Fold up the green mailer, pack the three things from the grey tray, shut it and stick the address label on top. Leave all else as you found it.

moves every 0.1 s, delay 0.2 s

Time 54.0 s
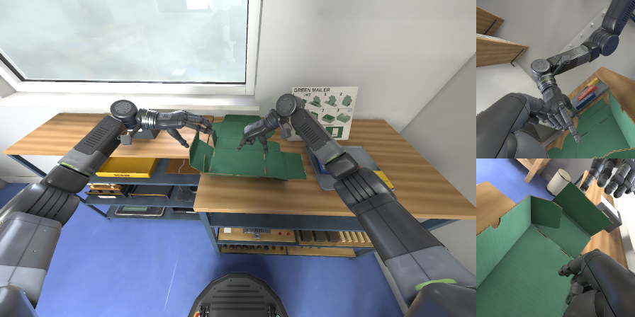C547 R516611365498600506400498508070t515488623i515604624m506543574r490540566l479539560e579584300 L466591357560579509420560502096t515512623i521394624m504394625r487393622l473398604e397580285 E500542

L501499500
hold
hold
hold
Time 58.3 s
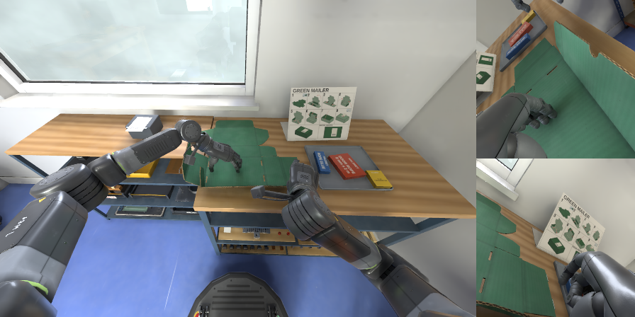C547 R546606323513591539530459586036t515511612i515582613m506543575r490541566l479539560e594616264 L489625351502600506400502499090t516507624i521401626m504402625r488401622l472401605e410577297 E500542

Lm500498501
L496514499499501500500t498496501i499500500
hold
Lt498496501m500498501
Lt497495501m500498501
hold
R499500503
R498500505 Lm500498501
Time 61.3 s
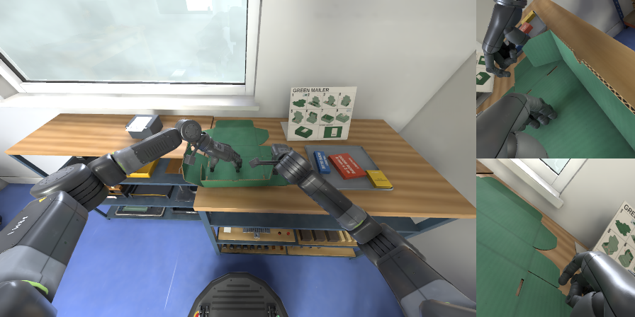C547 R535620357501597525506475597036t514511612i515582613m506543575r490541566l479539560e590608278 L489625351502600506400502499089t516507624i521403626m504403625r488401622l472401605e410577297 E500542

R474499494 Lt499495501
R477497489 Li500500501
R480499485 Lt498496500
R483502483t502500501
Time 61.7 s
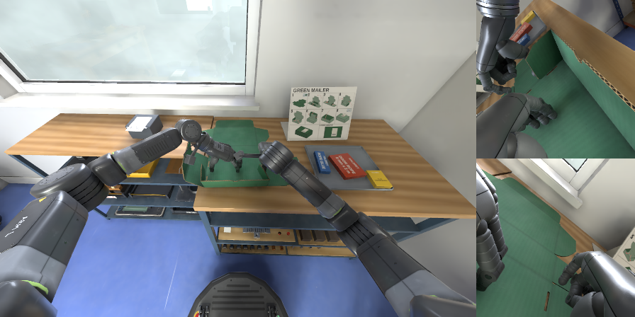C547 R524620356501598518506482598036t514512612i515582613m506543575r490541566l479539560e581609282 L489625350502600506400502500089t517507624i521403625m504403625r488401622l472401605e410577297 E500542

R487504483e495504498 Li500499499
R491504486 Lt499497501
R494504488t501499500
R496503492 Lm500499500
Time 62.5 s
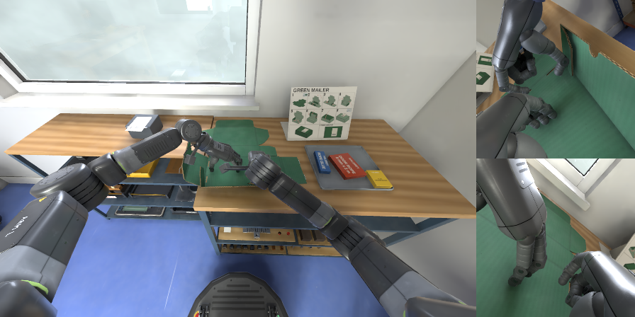C547 R517622346501598518506482598036t516512613i515582613m506543575r490541566l479539560e579611281 L489625351501600506400501500090t516507624i521402625m504402625r488401622l472401605e410577297 E500542

R530499527
R537500517503500500500t499500500
R541498505508500500500
R531498497509500500500e532500480
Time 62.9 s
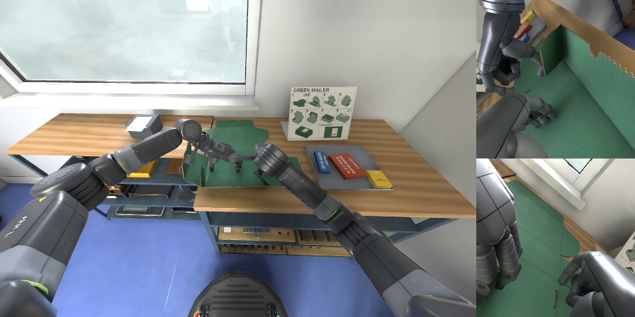C547 R527620357501598518506482598037t515511612i515582613m506543575r490541566l479539560e586608281 L489625350501600506400501500090t517507624i521402625m504402624r488401622l472401605e410577297 E500542

R515498498
hold
R499500501
hold
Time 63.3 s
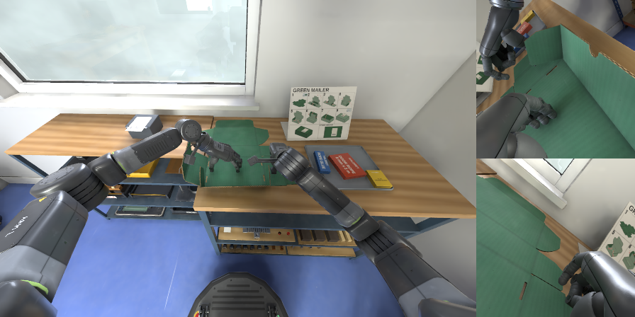C547 R537619357501596527506473596037t515511612i515582613m506543575r490541566l479539560e594608276 L489625351501600506400501500090t516507624i521402625m504402624r488401622l472401605e410577297 E500542

hold
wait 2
R499501500
hold
hold
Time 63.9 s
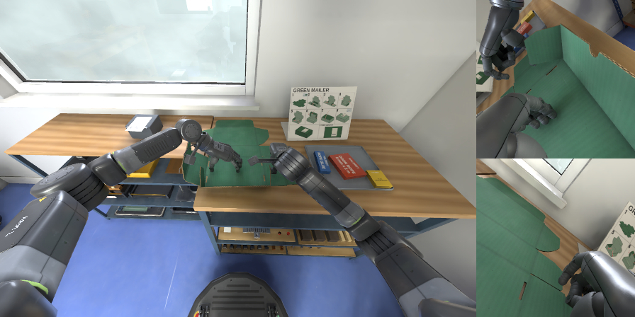C547 R537620357501596527506473596037t515511612i515582613m506543575r490541566l479539560e594608276 L489625351501600506400501500090t516507624i521402625m504402624r488401622l472401605e410577297 E500542

hold
R500480500501497500500
R498462498502495500500
R491460488503494500500
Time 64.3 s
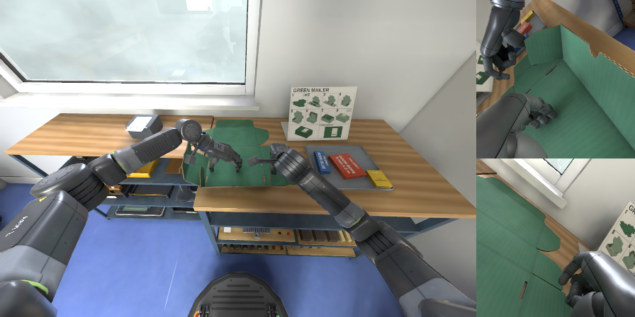C547 R536617356501596527504473596037t515511612i515582613m506543575r490541566l479539560e594608276 L489625350501600506400501500090t516507624i521402625m504402624r488401622l472401605e410577297 E500542

R482472477503493500500
R475486468504493500500
R471497464503493500500
R470504462502494500500e492510494
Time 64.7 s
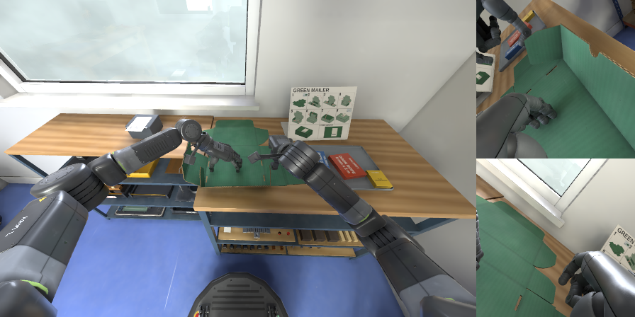C547 R530605348498595532496468594037t515511612i515582613m506543575r490541566l479539560e594606278 L489625351501600506400501500090t517507624i521402625m504402624r488401622l472401605e410577297 E500542

R470504463502494500500
R470505463503494500500t501500500
R472509467503495500500
R479521485
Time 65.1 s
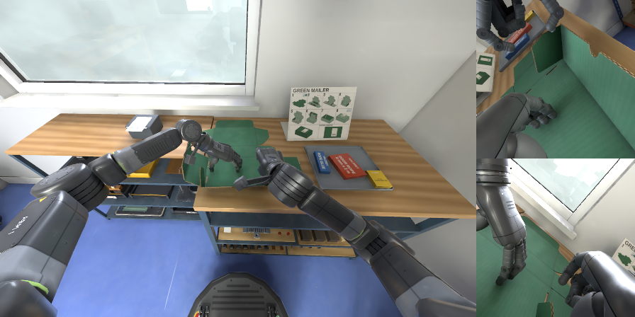C547 R518606332495593536487464592037t515511612i515582613m506543575r490541566l479539560e590611276 L489625351501600506400501500090t516507624i521402625m504402624r488401622l472401605e410577297 E500542

R489530507500498500500
R496519521e504499499
R499500524
R500490523
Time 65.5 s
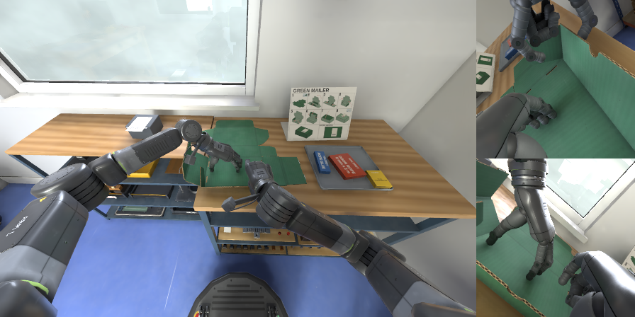C547 R512615332494593537484462591037t515511612i515582613m506543575r490541566l479539560e588614272 L489625351501600506400501500090t516507624i521402625m504402624r488401622l472401605e410577297 E500542

R499492519t499501500
R499496513
R500497506t499501500
R500492498
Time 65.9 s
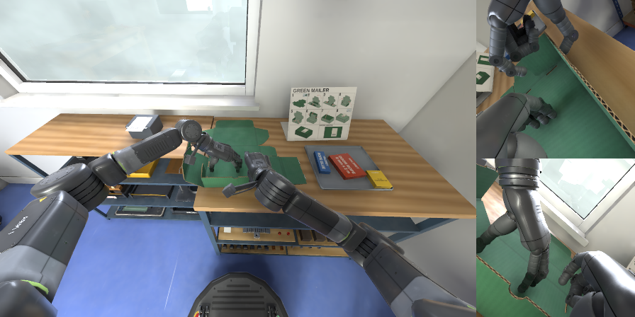C547 R512612339494593537484463591037t515511612i515582613m506543575r490541566l479539560e587612277 L489625351501600506400501500090t516507624i521402625m504402624r488401622l472401605e410577297 E500542

R500485492
R500476494
R501471500500499500500
R507479513499493499500
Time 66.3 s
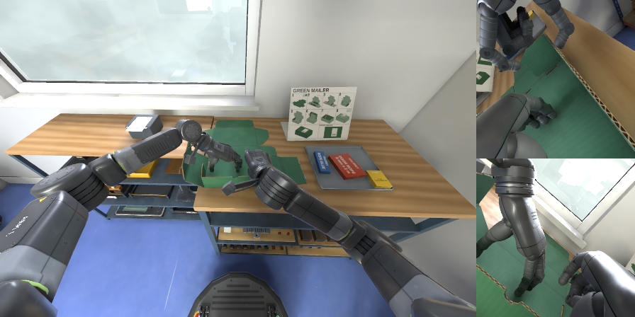C547 R512606337493593537484462591036t515511612i515582613m506543575r490541566l479539560e585611279 L489625351501600506400501500090t516507624i521402625m504402624r488401622l472401605e410577297 E500542

R514493524497486498500e526482505
R519500530497483498500e534479501
R520502530497482498500
R519502530497482498500
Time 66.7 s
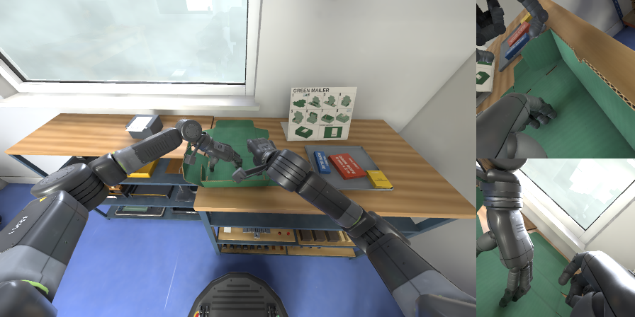C547 R518601346490594533466466588036t515511612i515582613m506543575r490541566l479539560e593604281 L489625351501600506400501500090t516507624i521402625m504402624r488401622l472401605e410577297 E500542

R519502530497482498500
R519503530497482498500
R518505531497482498500
R518510531497482498500
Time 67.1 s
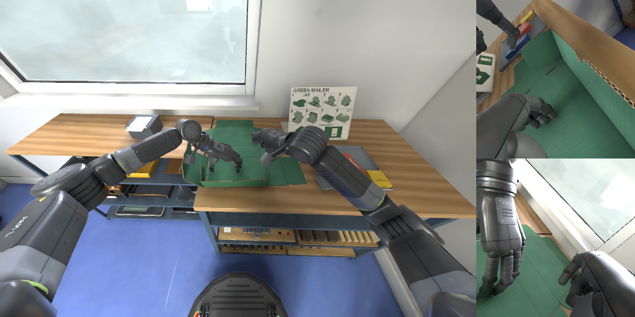C547 R524602356486595526447470579036t515511612i515582613m506543575r490541566l479539560e602595282 L489625351501600506400501500090t516507624i521402625m504402624r488401622l472401605e410577297 E500542

R518514530497482499500
R519518530497482499500
R518521531498482498500
R518523530498483497500
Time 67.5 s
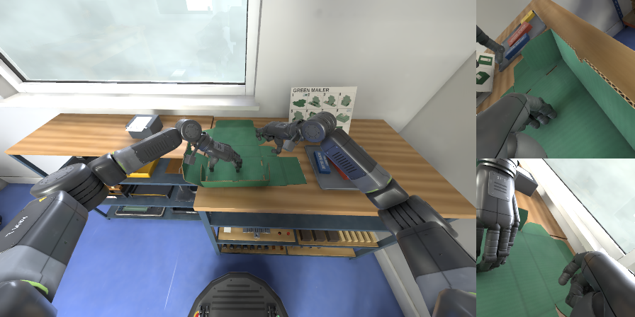C547 R532607368483597518427475564036t515511612i515582613m506543575r490541566l479539560e602590286 L489625350501600506400501500090t517507624i521402625m504402624r488401622l472401605e410577297 E500542

R517525529498483498500
R515529527498484498500
R512531523498486498500
R508521513499492498500
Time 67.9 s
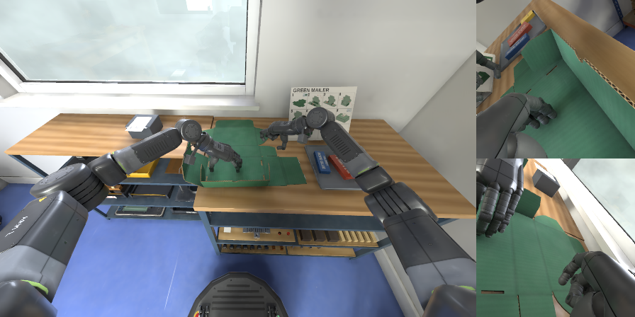C547 R539618379482598510413479545036t515511612i515582613m506543575r490541566l479539560e593586294 L489625350501600506400501500090t517507624i521402625m504402624r488401622l472401605e410577296 E500542

R504509505500497499500
hold
R500500500
hold
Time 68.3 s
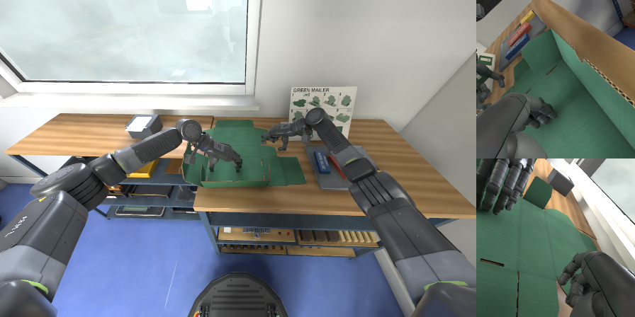C547 R541623382482598507410480539036t515511612i515582613m506543575r490541566l479539560e587584298 L489625350501600506400501500090t517507624i521402625m504402624r488401622l472401605e410577296 E500542

R499504500
R499510500
R495511500
R489506500
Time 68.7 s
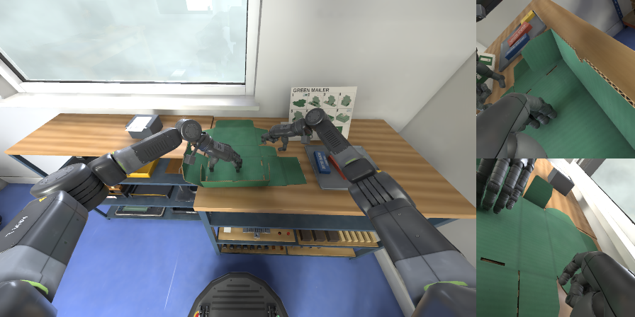C547 R541625382482598508410481539036t515511612i515582613m506543575r490541566l479539560e587585297 L489625350501600506400501500090t517507624i521402625m504402624r488401622l472401605e410577297 E500542

R488499500
R493495500
R499494500t502501500
R506495500t503502499
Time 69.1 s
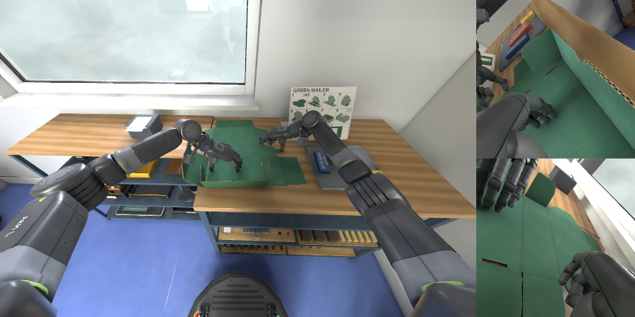C547 R538626382483598508410481539038t513509613i515582613m506543575r490541566l479539560e585586298 L489625350501600506400501500090t517507624i521402625m504403624r488401622l472401605e410577296 E500542

R508500500t503502499
R506506501t501501500
R498508500
R490504500t499500500
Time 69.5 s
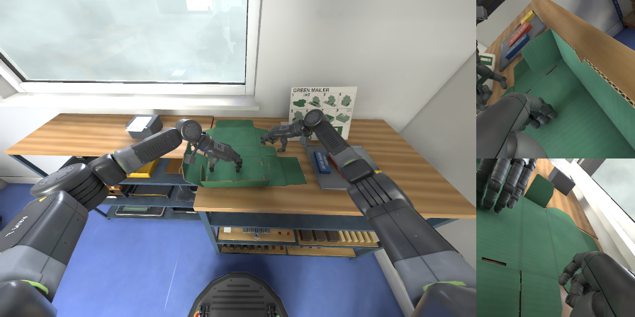C547 R541626382482598508410481539036t516511612i515582613m506543575r490541566l479539560e586586297 L489625350501600506400501500090t517507624i521402625m504403624r488401622l472401605e410577297 E500542

R489501499501500502500
R494499500503500506500
R497497499505500512500t501501500
R499495499506500516500
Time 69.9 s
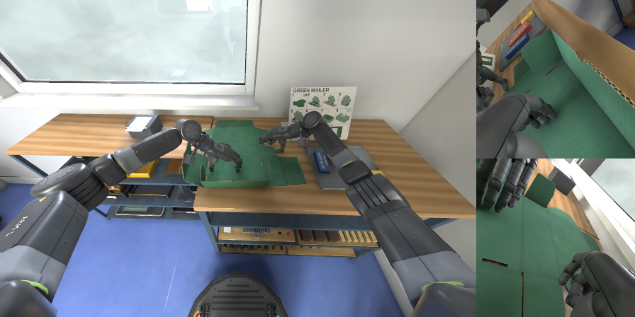C547 R538626382479597510411477538038t514510612i515582613m506543575r490541566l479539560e586587297 L489625351501600506400501500090t517507624i521402625m504403624r488401622l472401605e410577297 E500542

R500493499507499518500t502502500
R500491499508500519500t503503500
R500489499508500519500
R499486498508500519500t503504499
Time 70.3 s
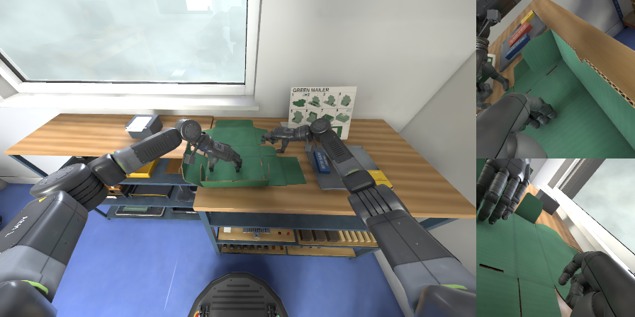C547 R539623382458589518418454535039t514509613i515582613m506543575r490541566l479539560e588593292 L489625350501600506400501500090t517507624i521402625m504403624r488401622l472401605e410577296 E500542

R496484499506500515500
R492482499504500508500t503505498
R485481500500500501500
R480481500498501496500t504504499e505494502
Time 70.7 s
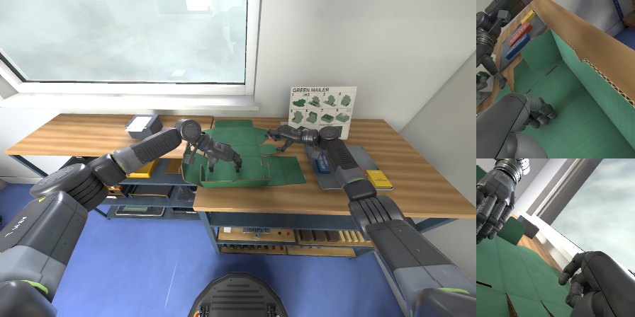C547 R539616382442577526429437530037t514511613i515582613m506543575r490541566l479539560e588597289 L489625351501600506400502499090t517508624i521402625m504403625r488401622l472401605e409577296 E500542

R477486501496503492500t504502500
R478493501494504490500
R479499502494504488500t504499501
R480502502494503488500t504499502
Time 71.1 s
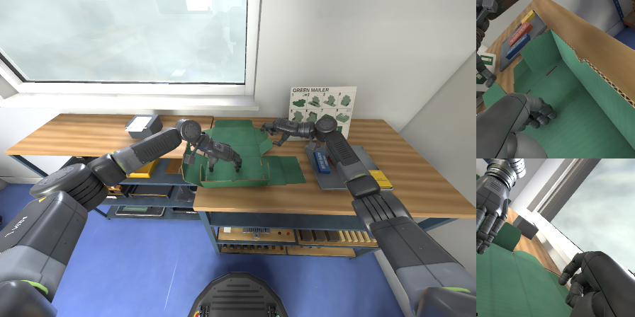C547 R533610382451584524424446536033t515514610i515582613m506543575r490541566l479539560e590593291 L489625351501600506400501499090t517508624i521402625m504403625r488401622l472401605e409577297 E500542

R477504502494504488500t503498503
R472507501493506489500t503497503
R470511501494507491500t502496503
R472516502496507494500t501493503
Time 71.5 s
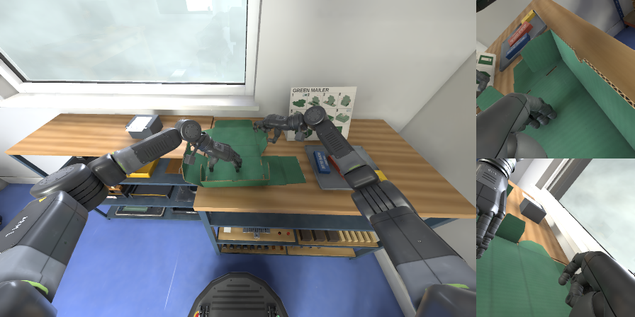C547 R524608383469593518419464546030t517518610i515582613m506543575r490541566l479539560e588588296 L489625351501600506400501499090t516507624i520402625m503403625r488401622l472401605e410577297 E500542

R474518502497508495500t500490504
R477517502498508496500t498489504
R477509502499506497500t498494502
R479513500498503497500t497497501
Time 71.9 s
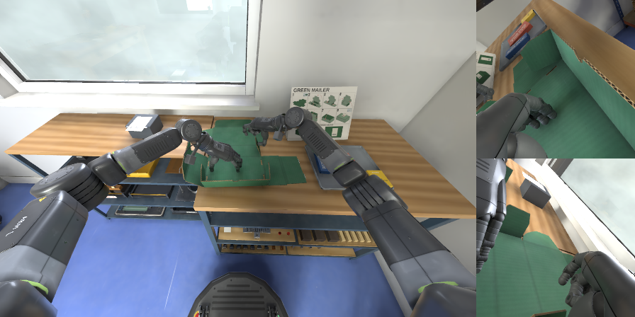C547 R516614383477596516421472555038t517509613i515582613m506543575r490541566l479539560e583588297 L489625350501600506400501499090t517507624i521402625m504403624r488401622l472401605e410577296 E500542

R482515500498501498500t497499500
R486516500t499501499
R490515500t501502499
R493514500t501503499
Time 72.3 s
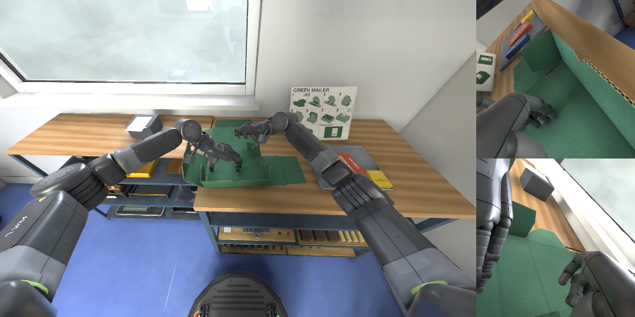C547 R509620383480597514422476557041t514507614i515582613m506543575r490541566l479539560e578589299 L489625350501600506400501499090t517507624i521402625m504403624r488401622l472401605e410577296 E500542

R496510500t501503499
Rt501503499
R502498500
R507487501t501502500
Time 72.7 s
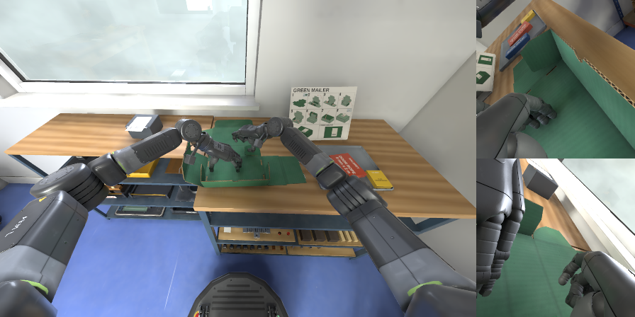C547 R507623383480597515422475557038t514510612i515582613m506543575r490541566l479539560e576590298 L489625351501600506400501499090t517507624i521402625m504403624r488401622l472401605e410577297 E500542

R517476501501499501500
R528473500503497503500
R535477499504494506500
R538484498504490507500t500499500
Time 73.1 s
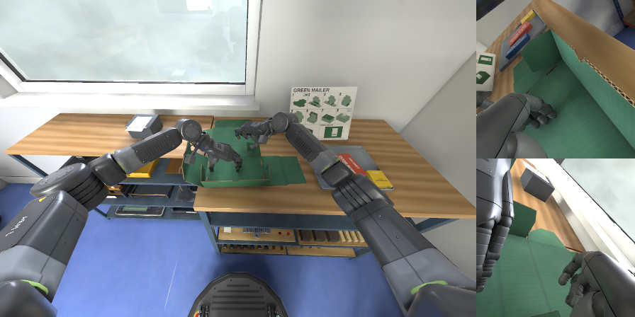C547 R513616383478596516421473555036t515512612i515582613m506543575r490541566l479539560e581588298 L489625350501600506400501499090t517507624i521402625m504403624r488401622l472401605e410577296 E500542

R530491498503491505500e516497495
R516496500501495503500
hold
hold
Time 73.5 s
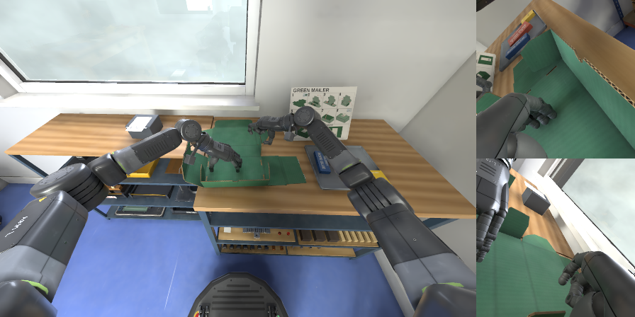C547 R525611383470594518418465545036t515511612i515582613m506543575r490541566l479539560e588588295 L489625351501600506400501499090t517507624i521402625m504403624r488401622l472401605e410577296 E500542

hold
R499500500
R500500500
R513496496500499499500
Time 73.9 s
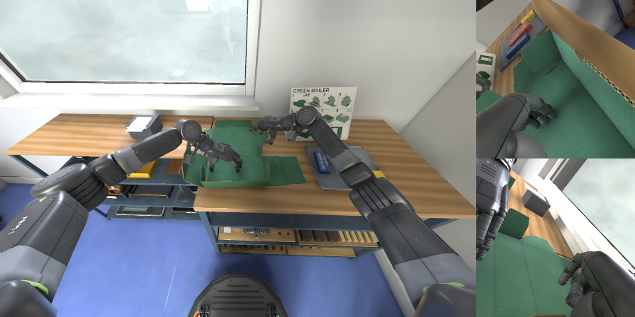C547 R525611383469594517418465545037t515511612i515582613m506543575r490541566l479539560e588588296 L489625351501600506400501499090t517507624i521402625m504403624r488401622l472401605e410577296 E500542

R531492490499497498500
R542495481499494497500
R542503474498490496500
R539509469498487495500
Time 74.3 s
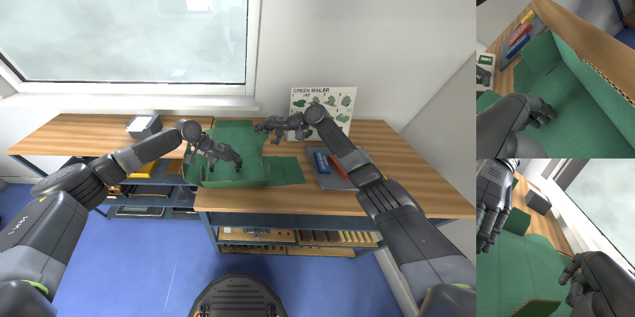C547 R535609379471594515415467542037t515511612i515582613m506543575r490541566l479539560e595587293 L489625351501600506400501499090t517507624i521402625m504403624r488401622l472401605e410577296 E500542

R537511468498486495500
R537512467498486494500
R536513468497486494500
R532519472497488495500
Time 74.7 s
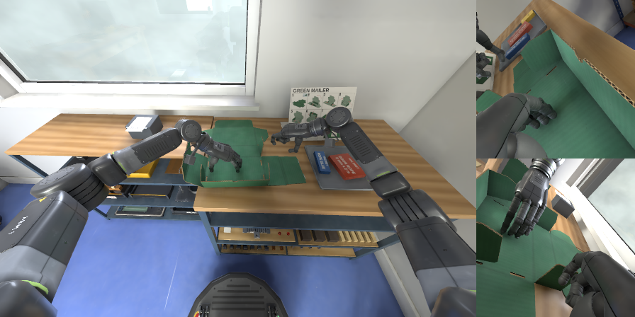C547 R551614365476597509407474526037t515511612i515582613m506543575r490541566l479539560e604588285 L489625351501600506400501499090t517507624i521402625m504403624r488401622l472401605e410577296 E500542

R524528478498490496500
R515525487499494497500e507503492
R506512495
hold
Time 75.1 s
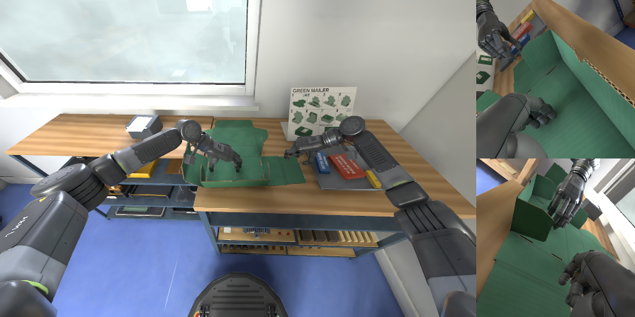C547 R562623356481598504403480514037t515511612i515582613m506543575r490541566l479539560e610589280 L489625351501600506400501499090t517508624i521402625m504403624r488401622l472401605e410577297 E500542

R498500500
hold
R498502500
R498508501
